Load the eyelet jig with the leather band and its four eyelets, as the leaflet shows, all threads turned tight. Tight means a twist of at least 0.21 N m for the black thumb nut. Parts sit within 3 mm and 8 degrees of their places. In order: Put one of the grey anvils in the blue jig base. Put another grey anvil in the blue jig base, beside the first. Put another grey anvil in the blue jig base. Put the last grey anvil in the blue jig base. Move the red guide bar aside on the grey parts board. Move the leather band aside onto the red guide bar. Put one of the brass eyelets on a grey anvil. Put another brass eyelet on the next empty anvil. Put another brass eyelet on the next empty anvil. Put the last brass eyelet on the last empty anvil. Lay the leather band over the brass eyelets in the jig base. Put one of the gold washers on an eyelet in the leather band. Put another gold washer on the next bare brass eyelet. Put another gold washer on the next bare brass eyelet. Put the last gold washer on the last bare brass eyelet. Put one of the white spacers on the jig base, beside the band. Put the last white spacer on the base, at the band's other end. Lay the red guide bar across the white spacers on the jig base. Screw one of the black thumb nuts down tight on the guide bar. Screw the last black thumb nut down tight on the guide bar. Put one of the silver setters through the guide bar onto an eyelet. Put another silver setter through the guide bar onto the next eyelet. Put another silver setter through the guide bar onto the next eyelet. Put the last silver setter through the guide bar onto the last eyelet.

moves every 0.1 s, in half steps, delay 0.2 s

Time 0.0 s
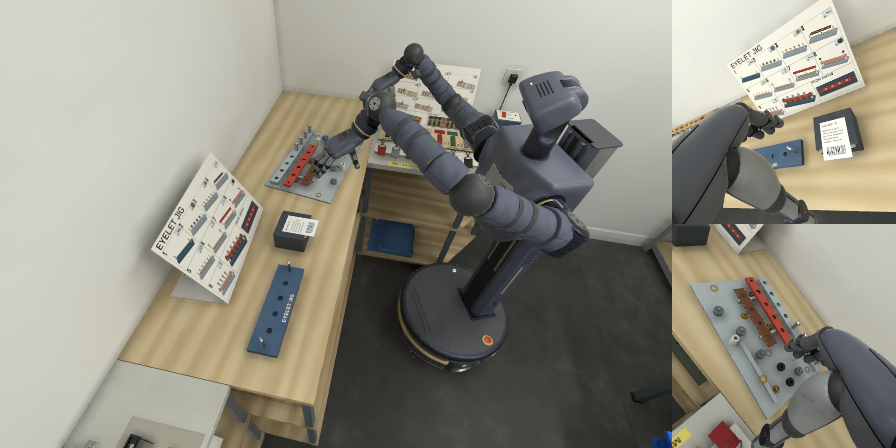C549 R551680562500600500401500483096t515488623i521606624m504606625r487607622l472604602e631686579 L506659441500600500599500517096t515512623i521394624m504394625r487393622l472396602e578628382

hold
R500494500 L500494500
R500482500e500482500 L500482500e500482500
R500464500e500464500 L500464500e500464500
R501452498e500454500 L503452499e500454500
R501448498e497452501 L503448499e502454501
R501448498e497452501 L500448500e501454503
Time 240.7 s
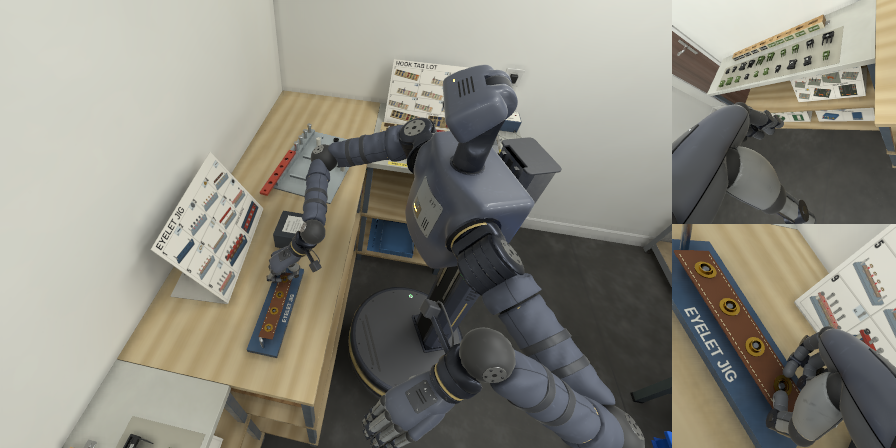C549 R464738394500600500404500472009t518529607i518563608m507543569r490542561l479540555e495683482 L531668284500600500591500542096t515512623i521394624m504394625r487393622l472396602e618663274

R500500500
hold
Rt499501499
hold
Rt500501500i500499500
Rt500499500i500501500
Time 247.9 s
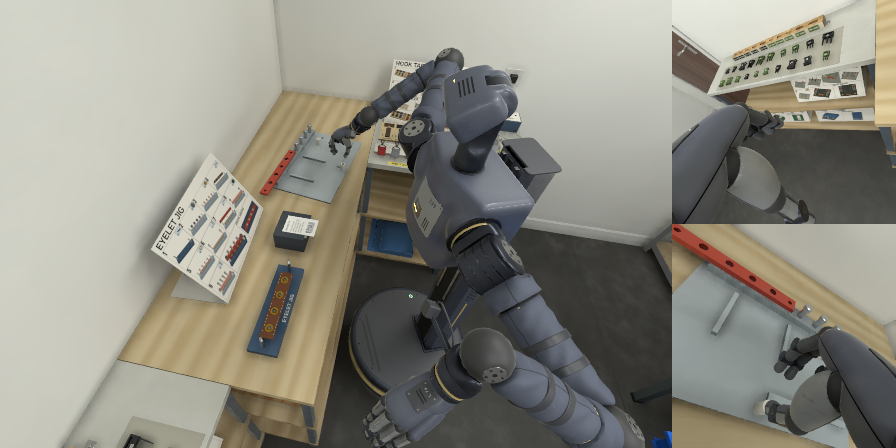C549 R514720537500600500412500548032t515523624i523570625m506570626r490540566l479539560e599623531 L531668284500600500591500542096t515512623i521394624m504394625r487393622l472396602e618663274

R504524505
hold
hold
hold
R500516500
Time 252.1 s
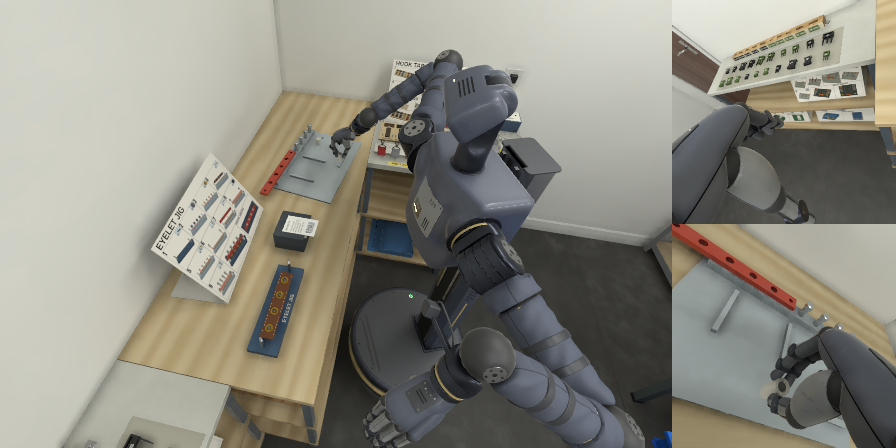C549 R508715531500600500411500546012t515531624i524558625m506558625r490542556l478542551e597624533 L531668284500600500591500542096t515512623i521394624m504394625r487393622l472396602e618663274

R435482410500492500500t501515496i499493498m499492497
R437492407499490502500t502517495i498492497
R440498407499490502500m499491496
R441498405500490500500i498491497m500491496
R443500402500490500500t501511497i499494498m500493497l500500499
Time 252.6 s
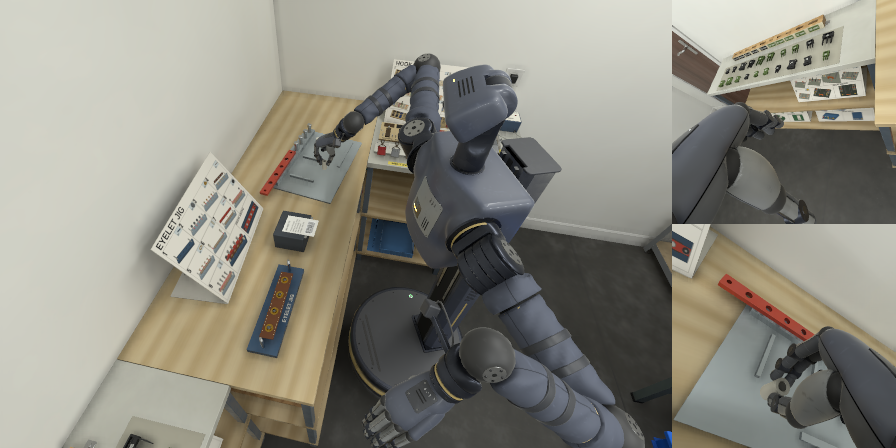C549 R492711507500600500408500539011t515532624i524558625m505558626r490543556l478542551e577633540 L531668284500600500591500542096t515512623i521394624m504394625r487393622l472396602e618663274

R446500401500490500500
R448500402500490500500
R450500402500490500500
R453500398500490500500
R454500397500490500500
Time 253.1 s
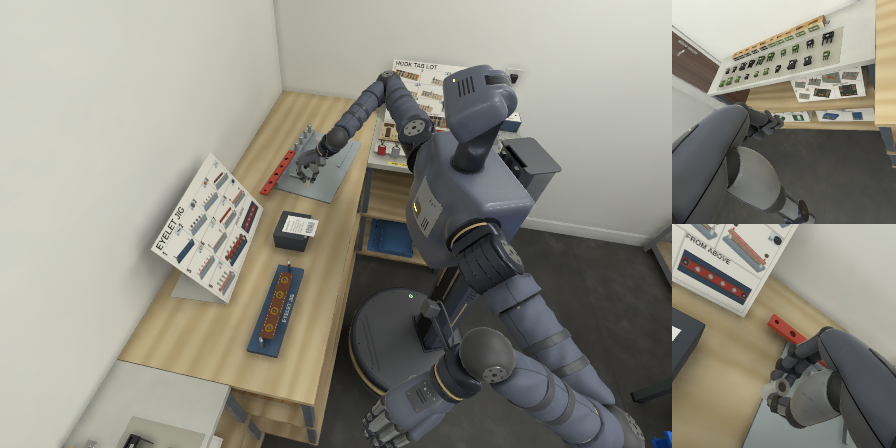C549 R477710480500600500405500530012t516532624i524558625m506558626r490543556l478542551e546650540 L531668284500600500591500542096t515512623i521394624m504394625r487393622l472396602e618663274

R457500396499490502500e389548442
R459500396499490502500e397538438
R465500394500490500500
R468500394500490500500
R469500392500490500500
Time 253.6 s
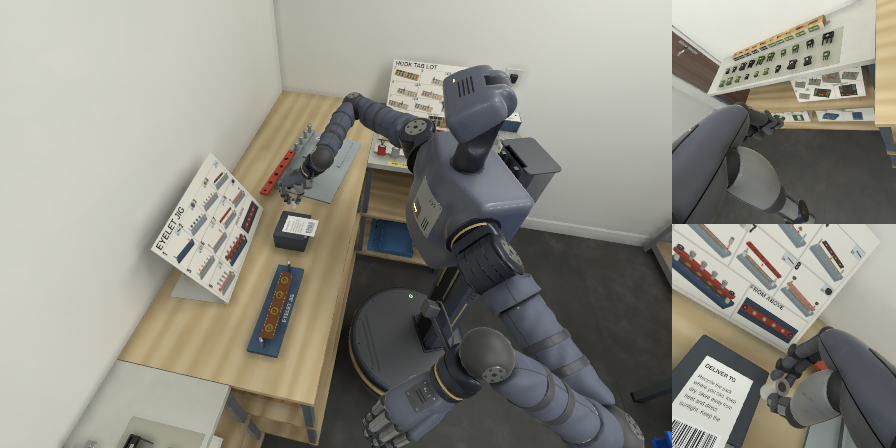C549 R465710449500600500402500520012t516532624i524558625m506558626r490543556l478542551e517663524 L531668284500600500591500542096t515512623i521394624m504394625r487393622l472396602e618663274

R469500392500490500500
R472500392499490502500e433514409
R476500392499490502500t500512496m500494498
R479498392500490500500t500513496
R480500390500490500500t500512496
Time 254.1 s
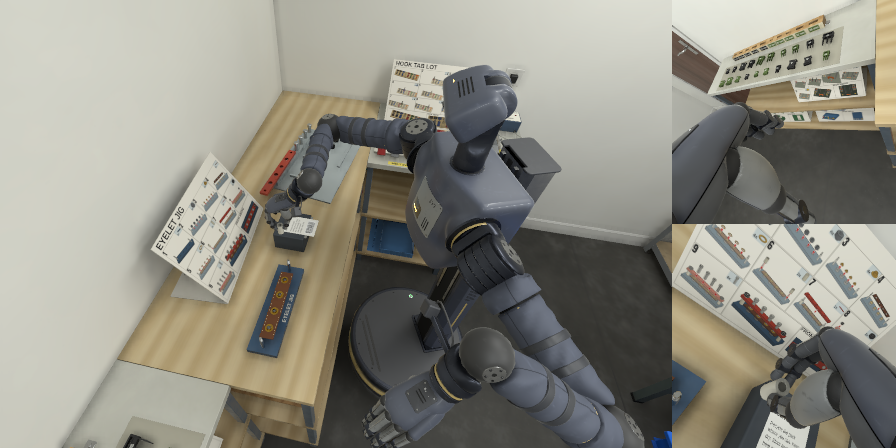C549 R458710423500600500401500512012t516532624i524558625m506558626r490543556l478542551e497669500 L531668284500600500591500542096t515512623i521394624m504394625r487393622l472396602e618663274

R483500390499490502500e463504401
R485500389499490502500t501513496i499493498m500492497e469498402
R488498388499490502500t501515495i499492497m500492496e476498399
R491500388499490502500t501517495i498491497m500491496e483498400
R493500389499490502500
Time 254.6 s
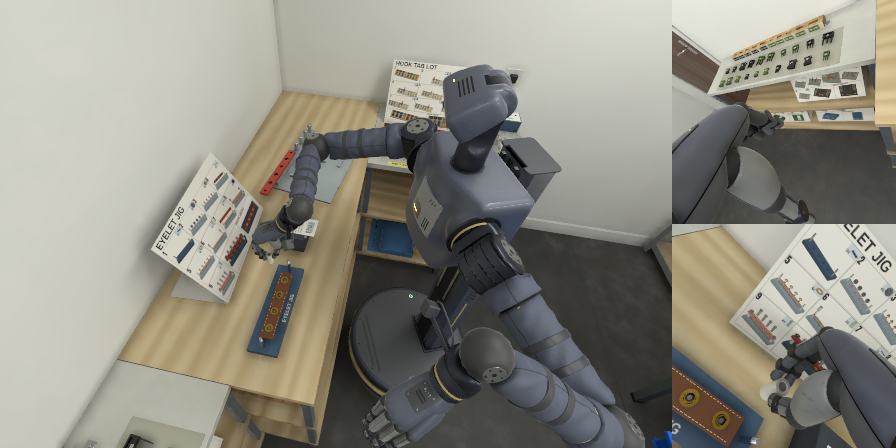C549 R454710390500600500400500502011t515532624i524558625m506558626r490543556l478542551e488670473 L531668284500600500591500542096t515512623i521394624m504394625r487393622l472396602e618663274

R494498390500490500500i498492497
R497500390500492500500
R500500392499492502500
R503500396497492501500e510474406
R503500406e512460414
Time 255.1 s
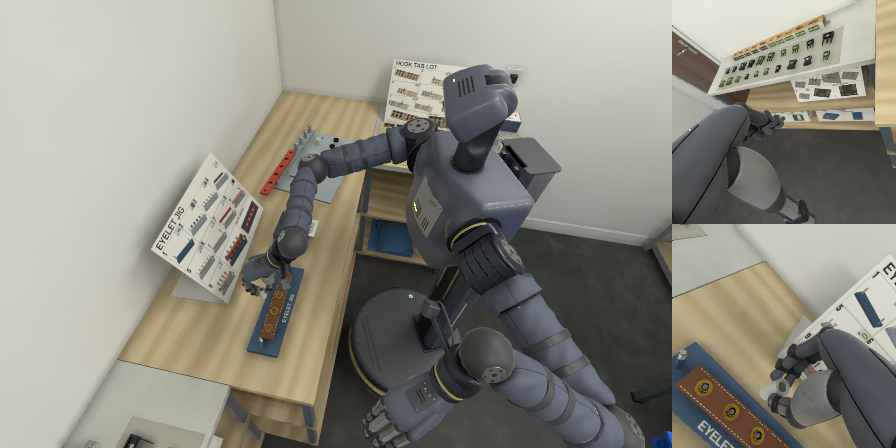C549 R453711363500600501400500495011t515532624i524558625m506558626r490543556l478542551e488669445 L531668284500600500591500542096t515512623i521394624m504394625r487393622l472396602e618663274

R503500420499498502500
R505502436
R503504449
R501502467t501515496i498494498m500492497
R500502486t501512496i499495498m500494497
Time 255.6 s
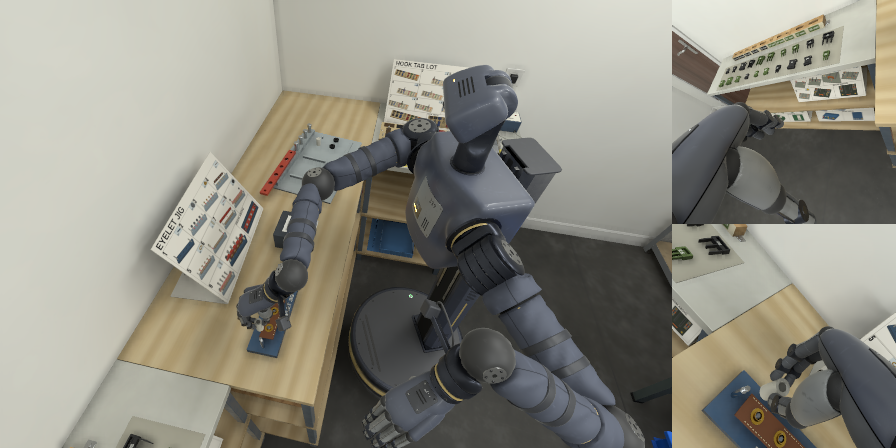C549 R454711342500600501400500492011t515532624i524558625m506558626r490543556l478542551e493663425 L531668284500600500591500542096t515512623i521394624m504394625r487393622l472396602e618663274

R501500498
R501500503
Rm499493497
hold
R500502500
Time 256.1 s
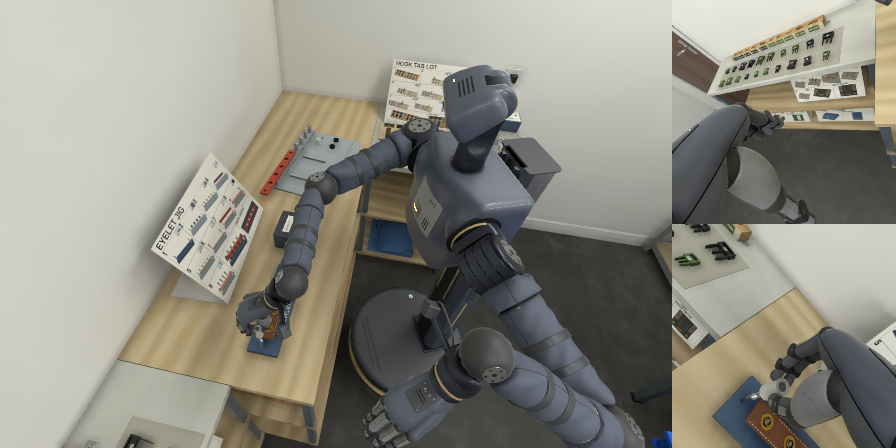C549 R454711341500600500400500492012t515532624i524558625m506559626r490543556l478542551e494663423 L531668284500600500591500542096t515512623i521394624m504394625r487393622l472396602e618663274

R500514500503500502500
R501526498508500506500
R504528498508500506500
R502522497507500504500
R500512500
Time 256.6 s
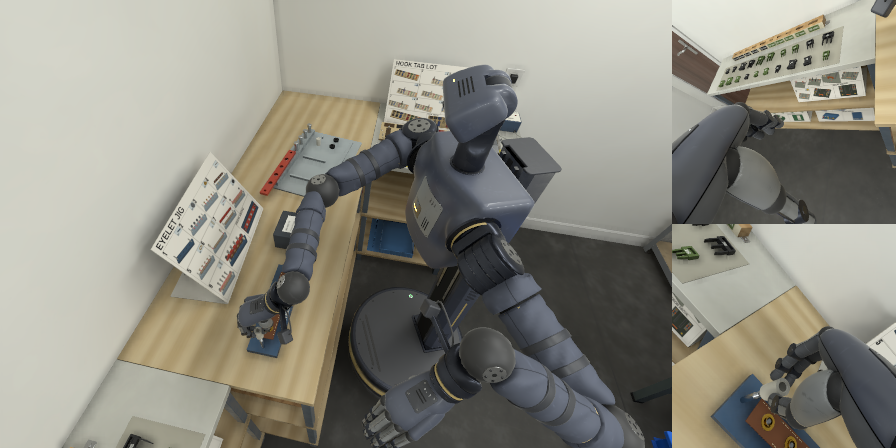C549 R454716340497600504400497492012t515532624i524558625m506559626r490543556l478542551e496665420 L531668284500600500591500542096t515512623i521394624m504394625r487393622l472396602e618663274

hold
hold
hold
R500502500
R500504500
R500506500
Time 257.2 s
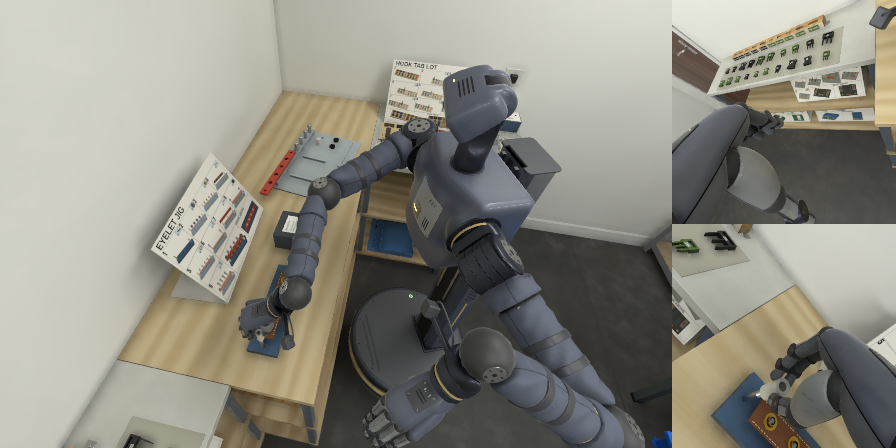C549 R454717340496600506400497492012t515532624i524558625m506559626r490543556l478542551e496666420 L531668284500600500591500542096t515512623i521394624m504394625r487393622l472396602e618663274

R500506500
R502506501
R502508501
R500514500
R500518500
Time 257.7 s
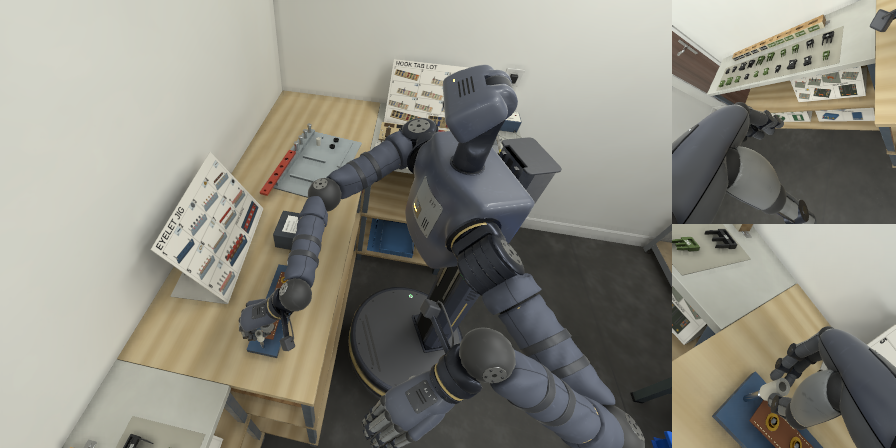C549 R454719340496600506400497492012t515532624i524558625m506559626r490543556l478542551e497667420 L531668284500600500591500542096t515512623i521394624m504394625r487393622l472396602e618663274

R500522500t502512497
R500526500
R500530500
R502532501e504510498
R502532501
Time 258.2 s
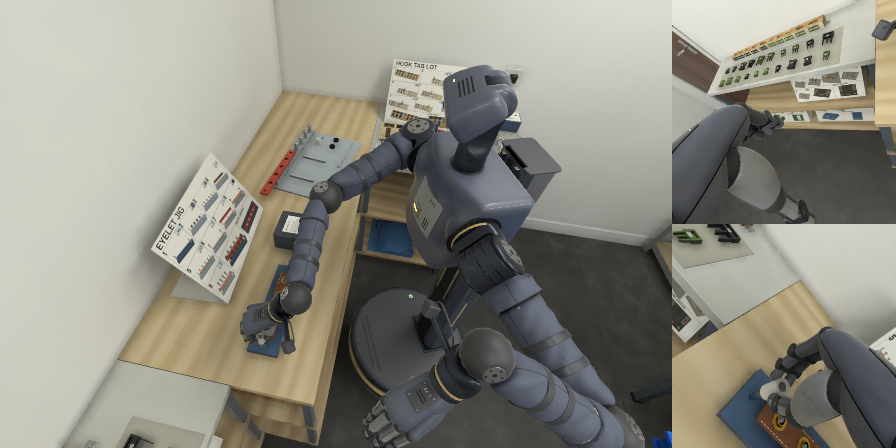C549 R454726340496600506400497492012t516532624i524558625m506558626r490543556l478542551e498670419 L531668284500600500591500542096t515512623i521394624m504394625r487393622l472396602e618663274

R500530500
R500524500t501512496i498493498
R502516501t501513496m500492497
R502512501
R500510500t501511497m500493497
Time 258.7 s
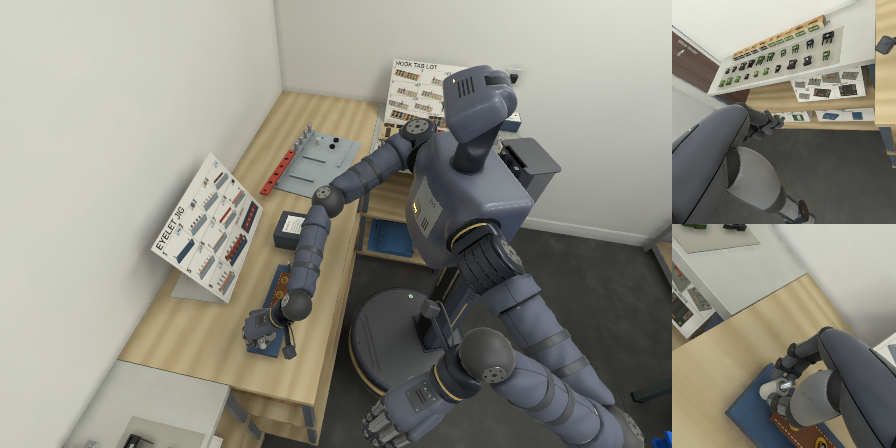C549 R454733341496600506400497492012t516532624i524559625m506559626r490543556l478542551e499673418 L531668284500600500591500542096t515512623i521394624m504394625r487393622l472396602e618663274

Rt501512496m500492496
hold
Rt501514496i499492497
Rt501516495m499491496
Rt501513496i499493498m499493497
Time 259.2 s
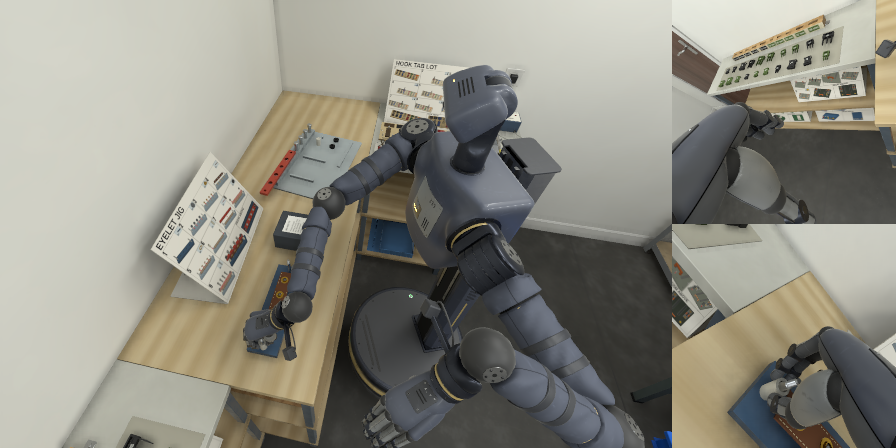C549 R454734341496600506400496492012t516532624i524558625m506558626r490543556l478542551e500673418 L531668284500600500591500542096t515512623i521394624m504394625r487393622l472396602e618663274

Rt500504499i499498500m500498499
Rt500499500i499501500m501501500
Rt500497500i499503500m501502500
Rt500496500i500504500m500503500
Rt500496500i500504500m500504500
Rt500493500i500509500m500512499r500498503l501499503
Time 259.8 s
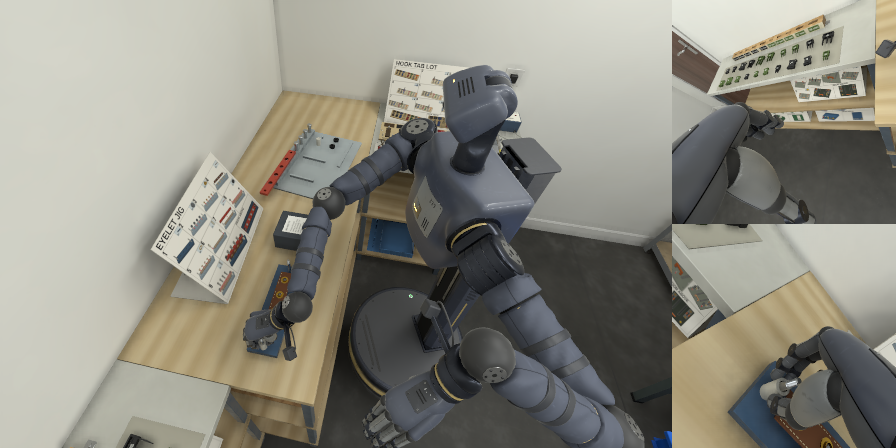C549 R454734340496600506400497492017t515529624i523561626m507561626r490543556l478542551e500673418 L531668284500600500591500542096t515512623i521394624m504394625r487393622l472396602e618663274

Rt500496500m500509499r500497504l500499503
Rr500498507l501498506
Rm500501500l500499503
Rr500499503l501498503
Rm500499500r500500502l501499503
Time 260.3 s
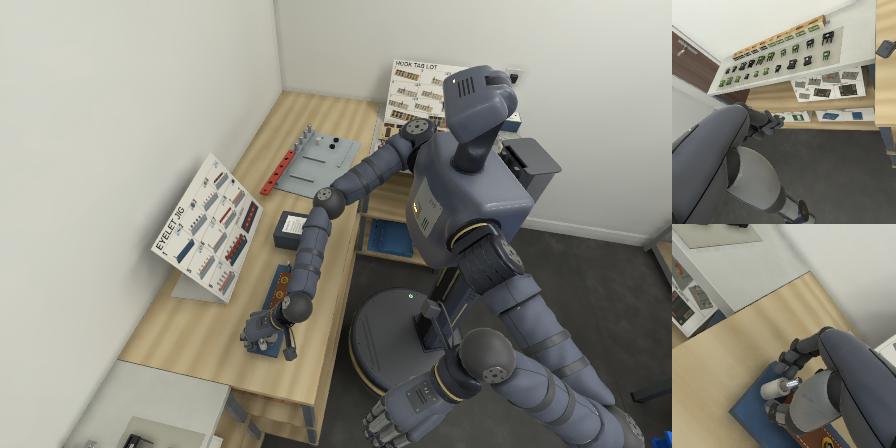C549 R454734340496600506400497492032t515524624i523570626m506571625r490540562l478540555e500673418 L531668284500600500591500542096t515512623i521394624m504394625r487393622l472396602e618663274

Rr500500502
Rr500500502
hold
R500498500r500500501l500501501
R502492501
R502476501
R501460503
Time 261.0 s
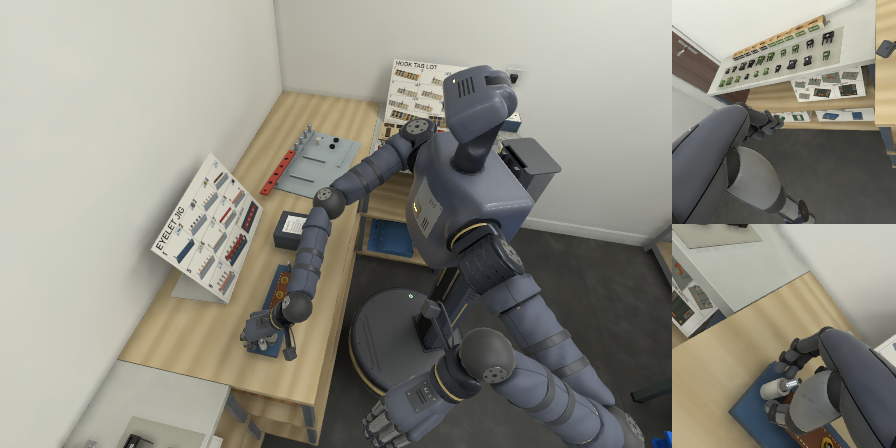C549 R454733340496600506400497492032t515524624i523570626m507570625r490540566l479539559e500673418 L531668284500600500591500542096t515512623i521394624m504394625r487393622l472396602e618663274

R500446514
R502440533e469472542
R508446560500502500500e461476565
R512456583500504500500e460484584
R513470598500506500500e465492599
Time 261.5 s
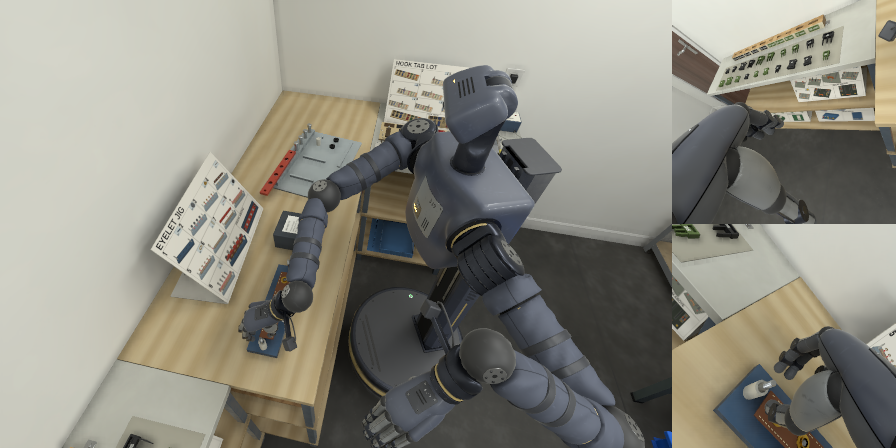C549 R455721345496600506400496492032t515524624i523570626m507570625r490540566l479539560e493667427 L531668284500600500591500542096t515512623i521394624m504394625r487393622l472396602e618663274

R514480608500508500500
R515490611501510498500
R515498611499512497500
R515502611499512497500e495504600
R515502611500512500500e501498599
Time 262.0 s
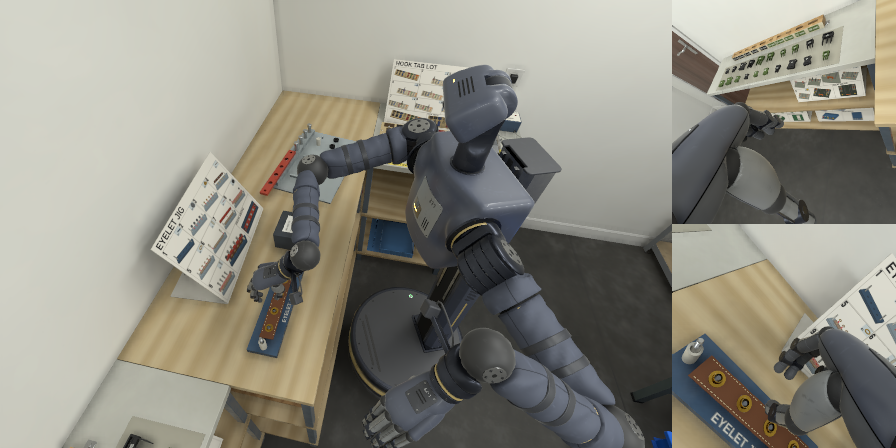C549 R458715372495600505400496499032t515524624i523570626m506570625r490540566l479539560e487668454 L531668284500600500591500542096t515512623i521394624m504394625r487393622l472396602e618663274

R515500611500512500500e508498599
R516502612501512498500e515502599
R515502614501512498500e522500599
R515502611501512498500e527494603
R515500611498512499500
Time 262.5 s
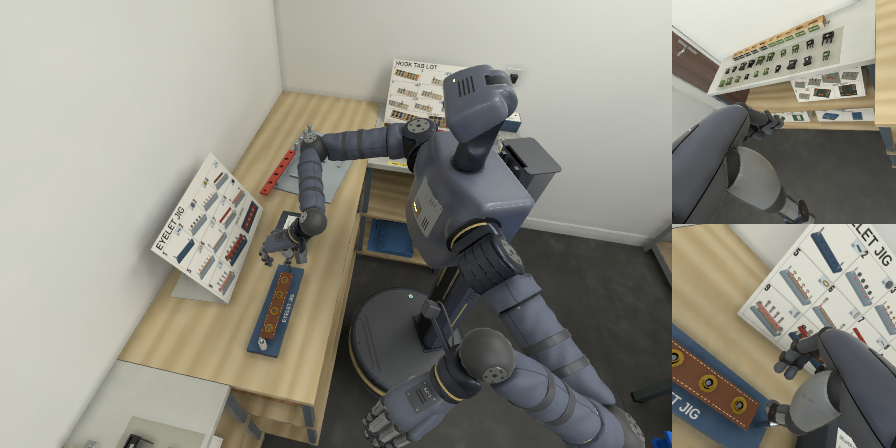C549 R462715402496600505401496510032t515524624i523570626m506570625r490540566l479539560e489668481 L531668284500600500591500542096t515512623i521394624m504394625r487393622l472396602e618663274

R516500609498512499500
R516500609500512500500
R516502609501510498500
R515502611501510498500e564474591
R515500611500512500500
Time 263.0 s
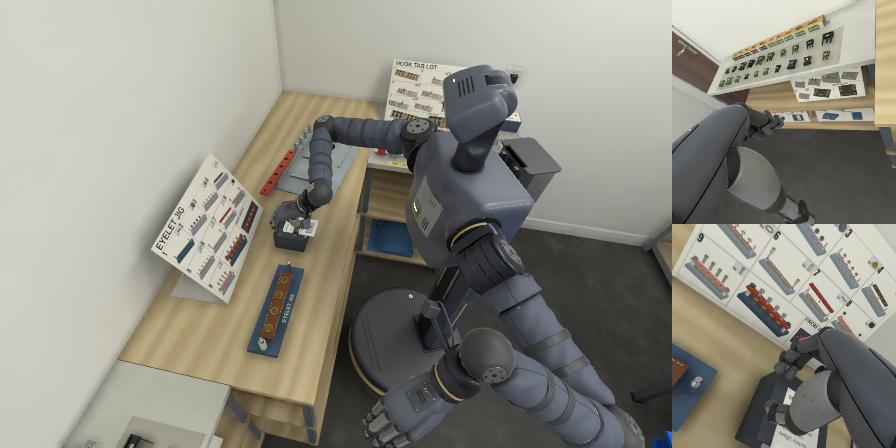C549 R466715431496600504402496521032t515524624i523570626m506570625r490540566l479539560e502666508 L531668284500600500591500542096t515512623i521394624m504394625r487393622l472396602e618663274

R516498609498512499500
R516500609498512499500
R514500608500512500500
R514500608500512500500
R516500609498512499500
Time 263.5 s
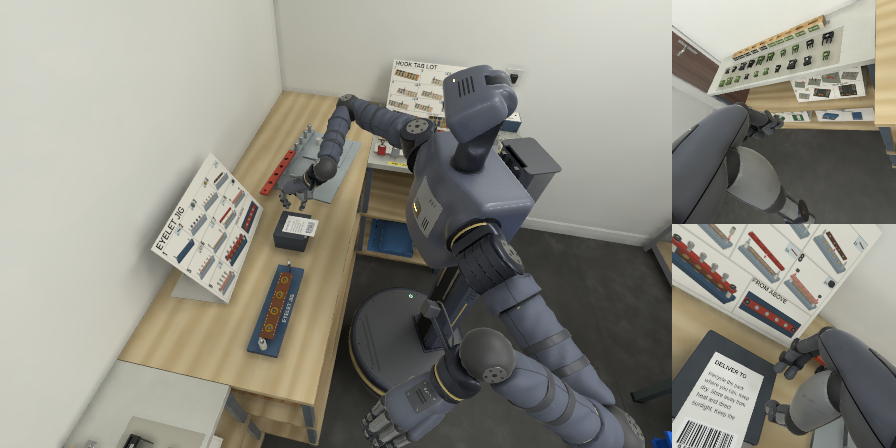C549 R470715461497600503405497531032t515524624i523570626m506570625r490540566l479539560e524658530 L531668284500600500591500542096t515512623i521394624m504394625r487393622l472396602e618663274

R515500611498512499500
R515500611500512500500
R515498611500510500500
R516500609500510500500
R514500608500512500500e581470511
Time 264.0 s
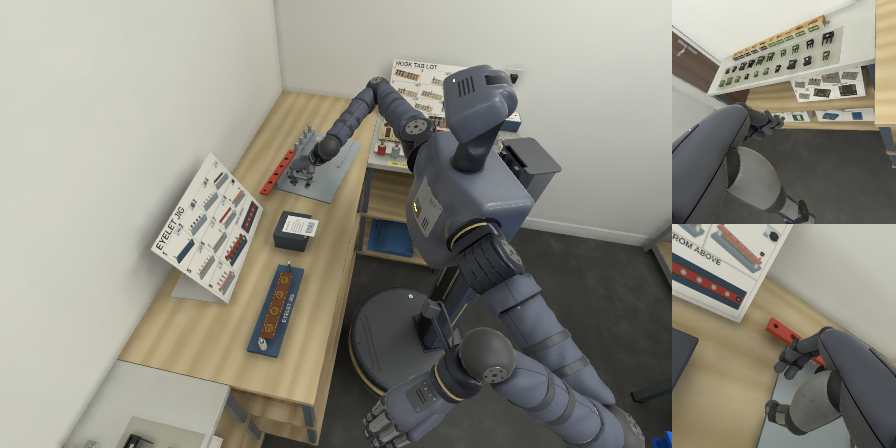C549 R474715491498600503409497541032t515524624i523570626m506570625r490540566l479539560e551648541 L531668284500600500591500542096t515512623i521394624m504394625r487393622l472396602e618663274

R514500608498512499500e572476505
R515498611498512499500e565476500
R515498611500512500500e559478499
R516500609500512500500
R514500608500512500500
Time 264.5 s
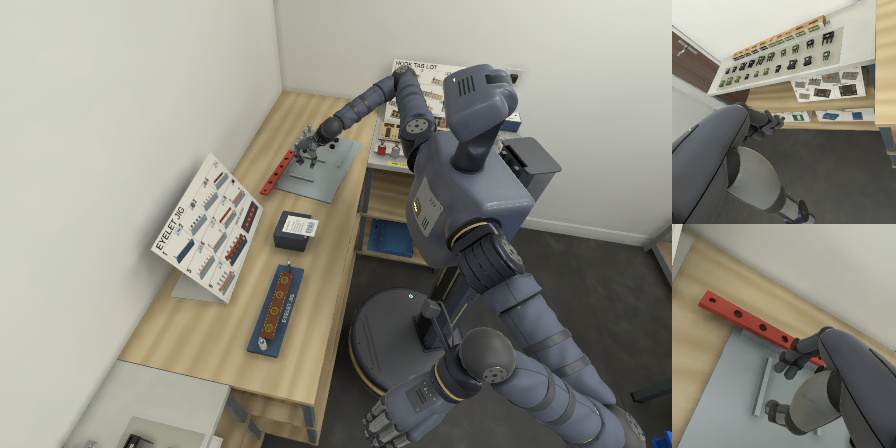C549 R478715523499600502414499551032t515524624i523570626m506570625r490540566l479539560e570641542 L531668284500600500591500542096t515512623i521394624m504394625r487393622l472396602e619663275

R513500610500512500500
R515500611500512500500
R516500609498510499500
R516502609498510499500
R514504608500510500500e503500499
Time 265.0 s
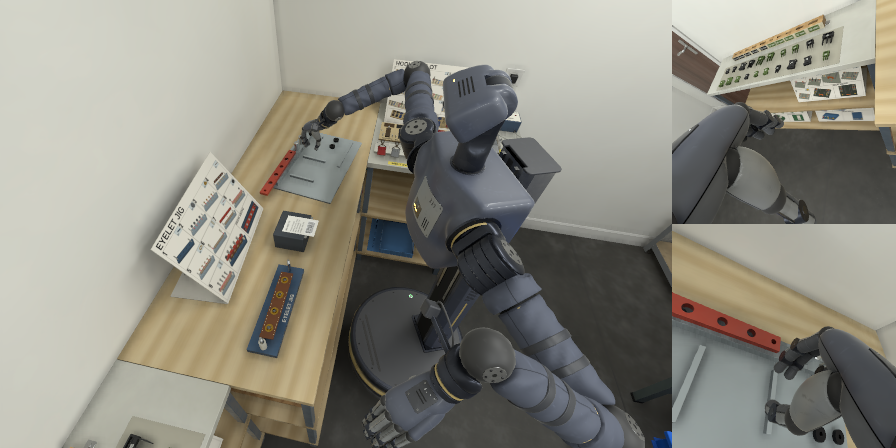C549 R482715550500600501420499560032t515524624i523570626m506570625r490540566l479539560e577636541 L531668284500600500591500542096t515512623i521394624m504394625r487393622l472396602e618663274

R515510604500508500500e494506501
R513514595500506500500e489508502
R510522582502504501500
R507530565502504501500
R505534542
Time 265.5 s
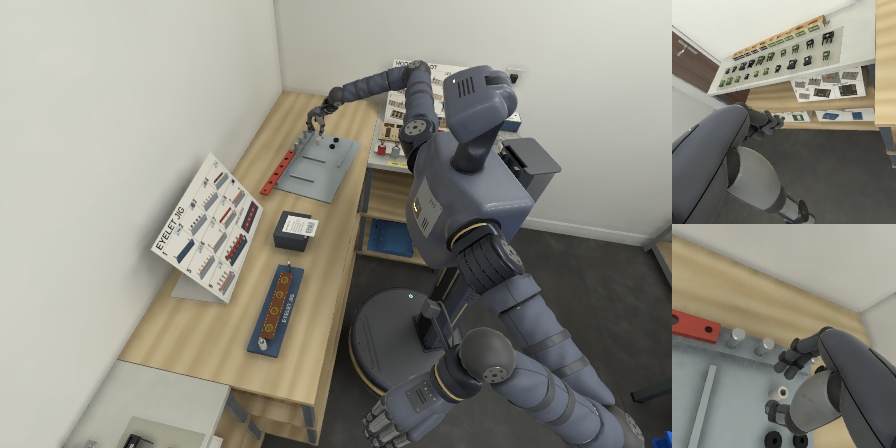C549 R485718577500600500424501565032t515524624i523570626m506570625r490540566l479539560e574638541 L531668284500600500591500542096t515512623i521394624m504394625r487393622l472396602e618663274

R504534522
R503522509
hold
hold
hold
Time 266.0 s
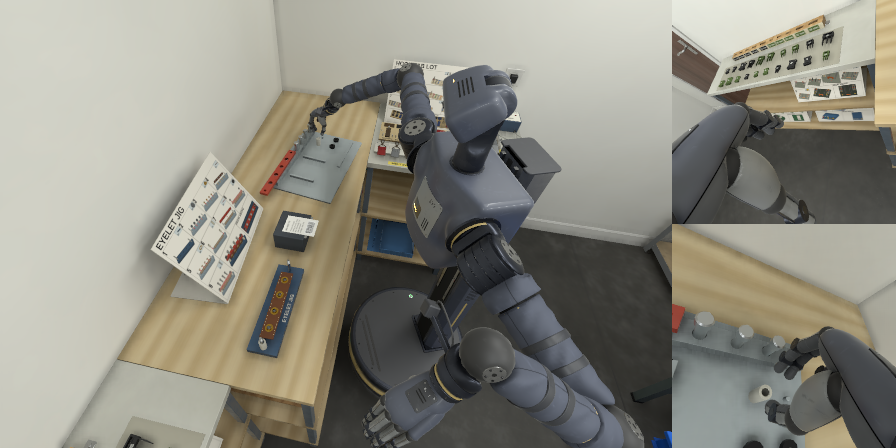C549 R486726585500600500425500566032t515524624i523570626m506570625r490540566l479539560e570640542 L531668284500600500591500542096t515512623i521394624m504394625r487393622l472396602e618663274

R500514500
R500532500
R499542502
R500542500
R500534500
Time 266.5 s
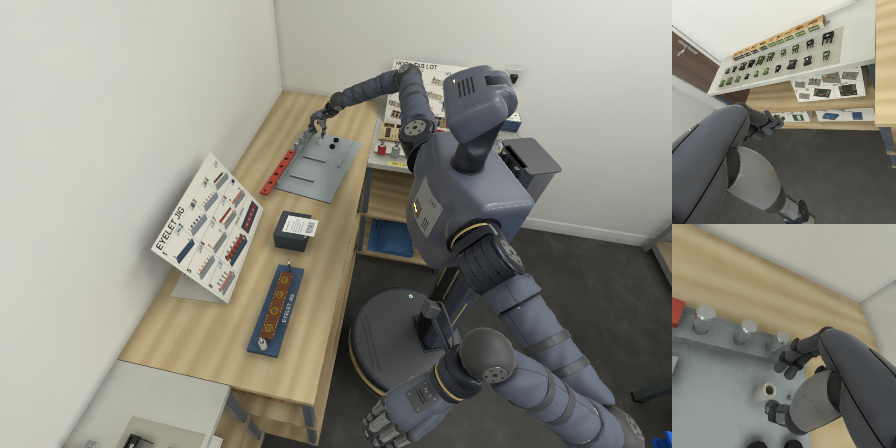C549 R486731585500600500425500566032t515524624i523570626m506570625r490540566l479539560e568641542 L531668284500600500591500542096t515512623i521394624m504394625r487393622l472396602e618663274

R500524500
hold
R500504500
hold
hold
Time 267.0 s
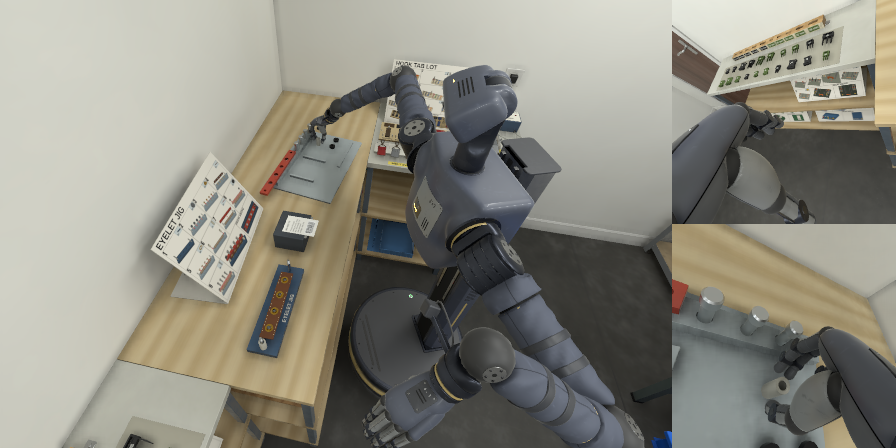C549 R486736585500600500425500566032t515524624i523570626m506570625r490540566l479539560e565642542 L531668284500600500591500542096t515512623i521394624m504394625r487393622l472396602e618663274

Rt500503500i500495500m500496500
Rt500504500i500494500m500495500
Rt500504500i500494500m500495500
Rt500504500i500494499m500495500
Rt500503500i500494499m500495500
Rt500503500i500495500m500495500
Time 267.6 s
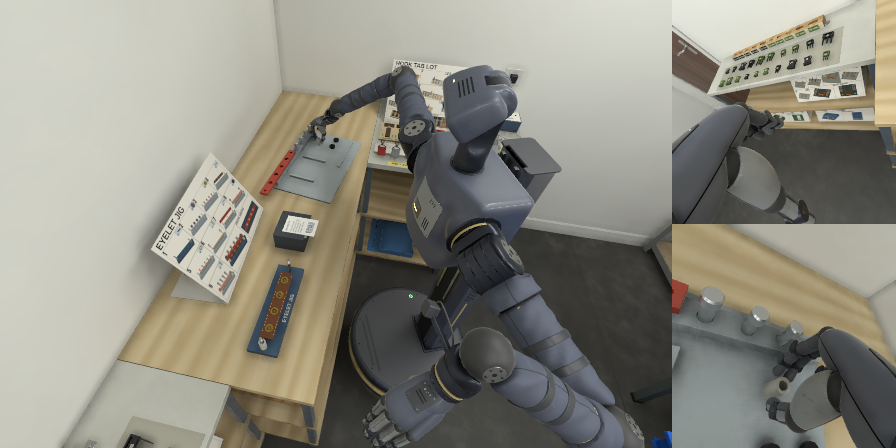C549 R486737585500600500425500566021t515528624i523563626m506564625r490540566l479539560e565642542 L531668284500600500591500542096t515512623i521394624m504394625r487393622l472396602e618663274

Rt500503500i500496500m500495500
Rt500504500i500496500m500495500
Rt500501500i500499500m500499500
Rt500507498i499497499m499497498r500500499l500500499
Rt501514496i499494498m499494497r500500497l500500497
Rt501517494i499492497m499492496l501500497
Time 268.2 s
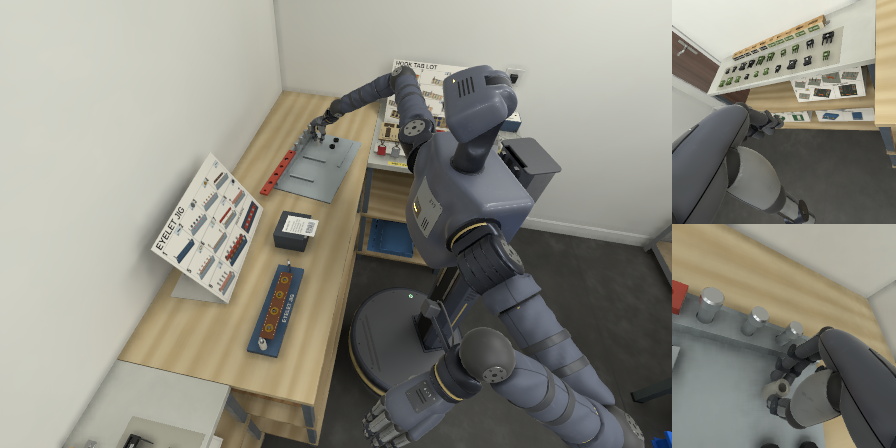C549 R486736585500600500425500566015t515530625i524558626m507560626r490540566l479539560e565642542 L531668284500600500591500542096t515512623i521394624m504394625r487393622l472396602e618663274

Rt501516495r500500497
Rt501516495i498491497m500491496r500500497l501501498
Rl500500498
Rr500500497l500500498
Rr500500497l500500498
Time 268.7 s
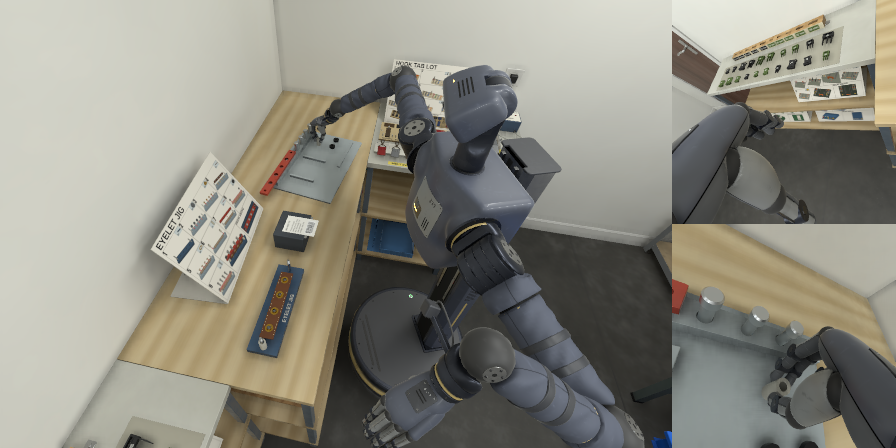C549 R486737585500600500425500566011t516532624i524558625m506559625r490540562l479540556e565642542 L531668284500600500591500542096t515512623i521394624m504394625r487393622l472396602e618663274

R500498500
R500494500r500501497l500501498
R501488498
R501474498
R501460498r500501499l500501499
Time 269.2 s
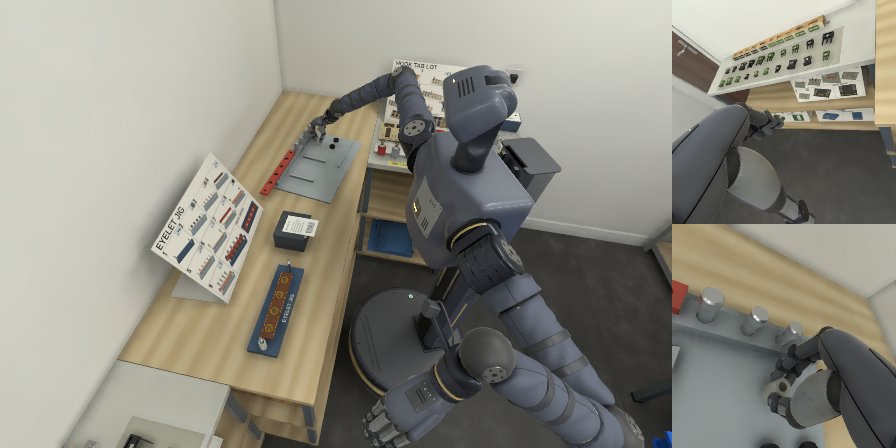C549 R486736585500600500425500566012t516532624i524558625m506559625r490540558l479540553e565642542 L531668284500600500591500542096t515512623i521394624m504394625r487393622l472396602e618663274

R500446493
R498438482500498500500
R496432463500496500500r499501499e541488496
R495432443498494499500
R492442422498492499500
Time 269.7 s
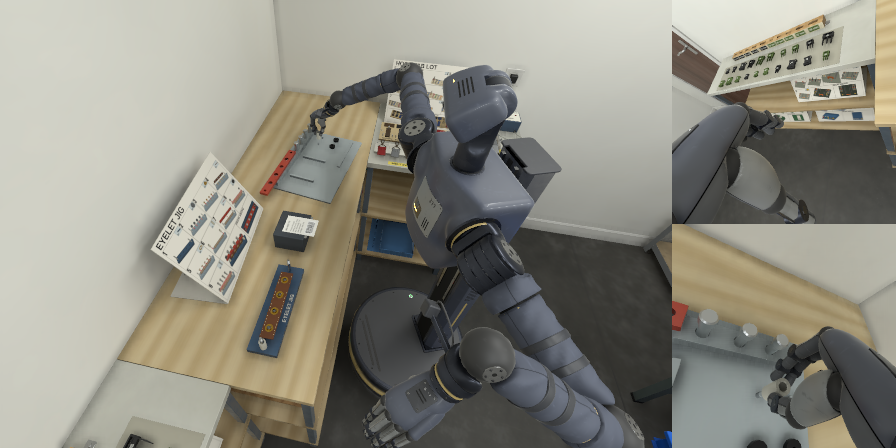C549 R486721581500600501424500565012t516532624i524558625m506559625r490542556l478542551e573638541 L531668284500600500591500542096t515512623i521394624m504394625r487393622l472396602e618663274

R490458407500488500500
R487474397500488500500
R488486393498488499500
R488494393498488499500
R488498393499488502500e496508502
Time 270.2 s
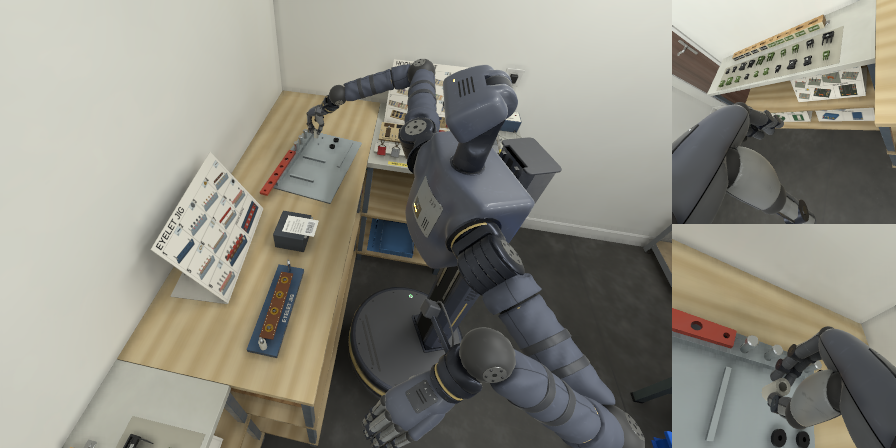C549 R483711556500600500418500557012t516532624i524558625m506559625r490542556l478542551e580635540 L531668284500600500591500542096t515512623i521394624m504394625r487393622l472396602e618663274

R488500393499486502500e486512503
R489500391498486499500e478514504
R487502390498488499500
R486502392498488499500
R488502393498486499500
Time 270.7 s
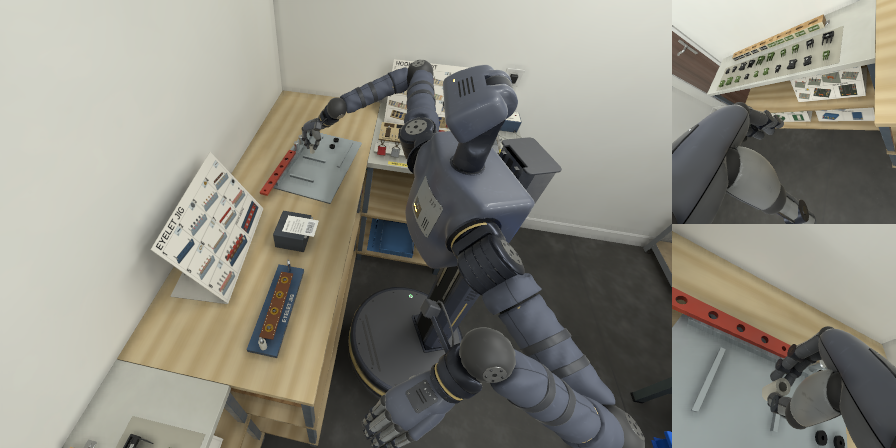C549 R481710530500600500413500549012t516532624i524558625m506559625r490542556l478542551e575638541 L531668284500600500591500542096t515512623i521394624m504394625r487393622l472396602e618663274

R489500391500486500500
R489500391500488500500
R488500393500488500500
R488500393498488499500
R488500393498488499500
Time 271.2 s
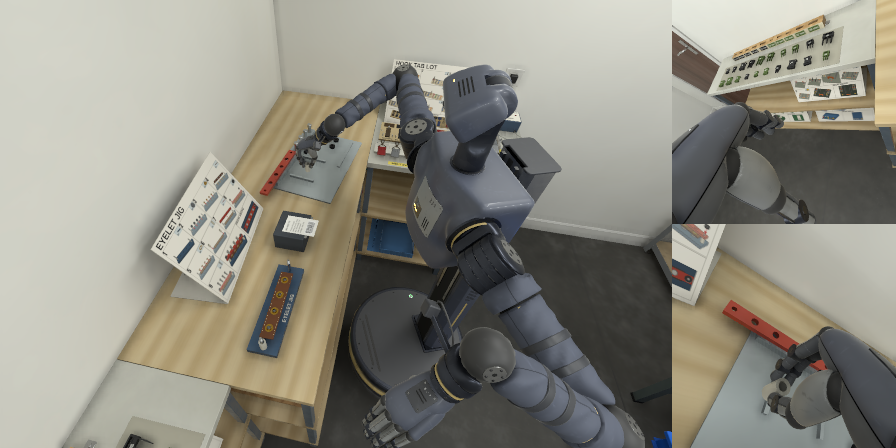C549 R477710498500600500407500537012t516532624i524558625m506559625r490542556l478542551e560644542 L531668284500600500591500542096t515512623i521394624m504394625r487393622l472396602e618663274

R488500393500488500500
R489500391500486500500
R489500391500486500500e397538460
R488500393500488500500t500516495i498491497r500501500e397534452
R488500393500488500500e398530444
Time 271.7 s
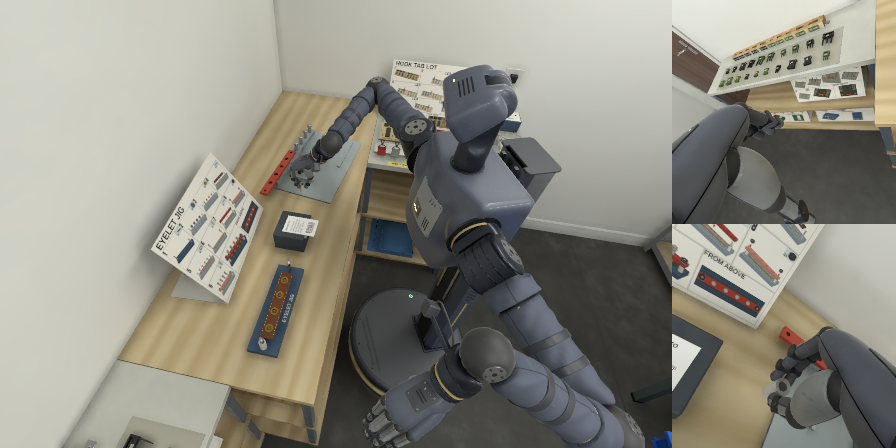C549 R474710472500600500404500527012t516532624i524558625m506559625r490542556l478542551e535654536 L531668284500600500591500542096t515512623i521394624m504394625r487393622l472396602e618663274

R488500393500488500500e402532434
R488500393500488500500
R489500391498488499500
R489500391500488500500
R488500393500488500500
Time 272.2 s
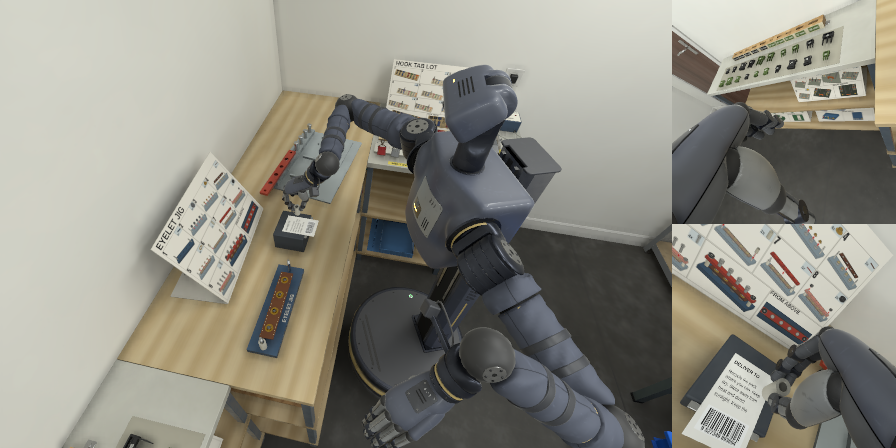C549 R471710443500600500401500516012t515532624i523558626m506559625r490543556l478542551e509663517 L531668284500600500591500542096t515512623i521394624m504394625r487393622l472396602e618663274

R489500398499488502500e441512412
R489500406499492502500e449504415
R493502418500494500500
R494502431
R494504445
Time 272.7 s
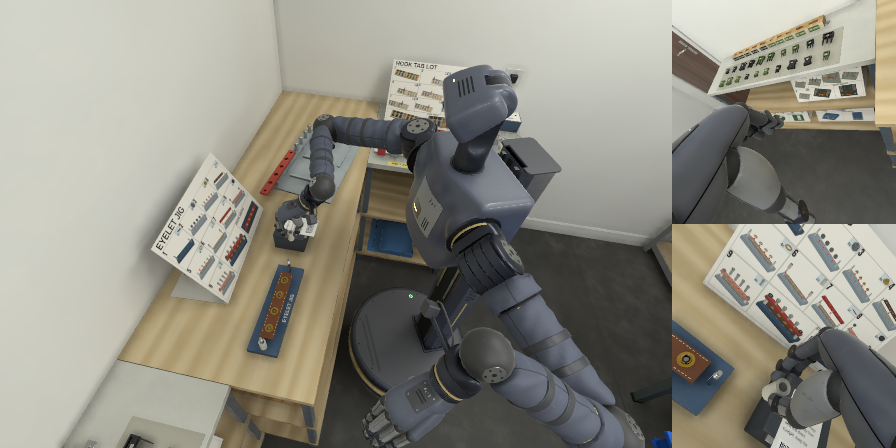C549 R468711414500600500400500506012t515532624i523558626m506559625r490543556l478542551e494666494 L531668284500600500591500542096t515512623i521394624m504394625r487393622l472396602e618663274

R496504459
R498504477
hold
hold
hold
